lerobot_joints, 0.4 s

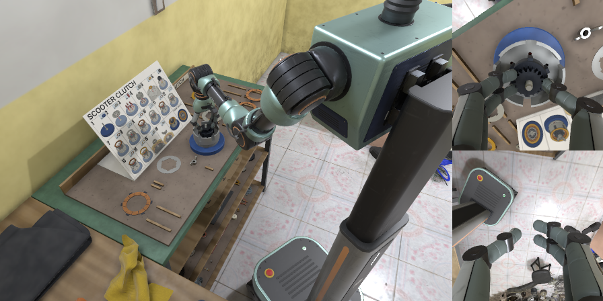R joints -21 20 136 20 -112 66, 286 -277 158, 1 0 -100, 64 -77 1, 16, tips 0 -17 146, 12 16 147, -12 16 147. L joints 28 -6 71 -4 -100 -88, 563 189 109, -1 -1 -100, 0 100 -1, 33, tips 0 28 145, 12 -22 146, -12 -21 146. Torso joints 891. Base. Camera -291 648 940, 59 -38 -71, -55 -83 -1
{"right_j1.pos": -21.4, "right_j2.pos": 19.7, "right_j3.pos": 136.3, "right_j4.pos": 19.5, "right_j5.pos": -112.1, "right_j6.pos": 65.6, "right_grip.pos": 12, "right_thumb_x.pos": 0.0, "right_thumb_y.pos": -17.2, "right_thumb_z.pos": 145.7, "right_index_x.pos": 11.5, "right_index_y.pos": 15.7, "right_index_z.pos": 147.0, "right_middle_x.pos": -11.5, "right_middle_y.pos": 15.6, "right_middle_z.pos": 146.8, "left_j1.pos": 28.1, "left_j2.pos": -5.8, "left_j3.pos": 71.1, "left_j4.pos": -4.3, "left_j5.pos": -99.9, "left_j6.pos": -88.0, "left_grip.pos": 26, "left_thumb_x.pos": 0.0, "left_thumb_y.pos": 28.1, "left_thumb_z.pos": 145.1, "left_index_x.pos": 11.5, "left_index_y.pos": -22.3, "left_index_z.pos": 146.4, "left_middle_x.pos": -11.5, "left_middle_y.pos": -21.5, "left_middle_z.pos": 146.0, "t1.pos": 890.9, "forward.pos": 0.0, "left.pos": 0.0, "turn_left.pos": 0.0}

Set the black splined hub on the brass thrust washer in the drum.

{"right_j1.pos": -21.4, "right_j2.pos": 19.7, "right_j3.pos": 136.3, "right_j4.pos": 19.5, "right_j5.pos": -112.1, "right_j6.pos": 65.6, "right_grip.pos": 12, "right_thumb_x.pos": 0.0, "right_thumb_y.pos": -16.9, "right_thumb_z.pos": 145.7, "right_index_x.pos": 11.5, "right_index_y.pos": 16.5, "right_index_z.pos": 146.3, "right_middle_x.pos": -11.5, "right_middle_y.pos": 15.5, "right_middle_z.pos": 146.9, "left_j1.pos": 28.2, "left_j2.pos": -5.8, "left_j3.pos": 70.7, "left_j4.pos": -4.3, "left_j5.pos": -99.3, "left_j6.pos": -88.0, "left_grip.pos": 29, "left_thumb_x.pos": 0.0, "left_thumb_y.pos": 30.9, "left_thumb_z.pos": 145.4, "left_index_x.pos": 11.5, "left_index_y.pos": -24.4, "left_index_z.pos": 146.5, "left_middle_x.pos": -11.5, "left_middle_y.pos": -23.7, "left_middle_z.pos": 146.3, "t1.pos": 891.0, "forward.pos": 0.1, "left.pos": 0.0, "turn_left.pos": 0.0}
